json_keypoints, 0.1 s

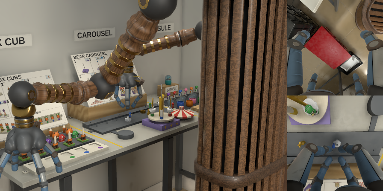R 719 -134 900, 0 0 -100, 67 75 0, 34, tips 0 -27 178, 27 0 179, 0 26 179, -27 0 179. L 249 653 900, 0 0 -100, 0 -100 0, 195, tips 0 110 179, 110 0 179, 0 -110 179, -110 0 179. Base. Camera -886 1140 1487, 73 -63 -25, -65 -76 0
{"right": {"points": [718.2, -134.3, 1020.3, 700.7, -154.3, 900.2, 736.5, -114.3, 900.4], "thumb": [0.0, -26.9, 178.4], "index": [26.7, 0.3, 178.6], "middle": [-0.3, 26.4, 178.9], "ring": [-26.6, 0.4, 178.7]}, "left": {"points": [249.1, 653.2, 1020.3, 248.9, 545.5, 900.2, 248.9, 760.9, 900.3], "thumb": [0.0, 109.7, 178.8], "index": [109.8, 0.0, 178.8], "middle": [0.0, -109.8, 178.8], "ring": [-109.8, 0.0, 178.8]}, "base": [0.0, 0.0, 0.000]}

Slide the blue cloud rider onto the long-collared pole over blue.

{"right": {"points": [716.3, -136.4, 1013.9, 699.0, -156.2, 893.8, 734.4, -116.2, 894.0], "thumb": [0.0, -27.0, 178.4], "index": [26.3, 0.3, 178.7], "middle": [-0.3, 25.9, 178.9], "ring": [-26.1, 0.4, 179.1]}, "left": {"points": [249.2, 653.1, 1020.2, 249.0, 545.6, 900.0, 249.0, 761.0, 900.3]}, "base": [-0.1, 0.0, 0.000]}
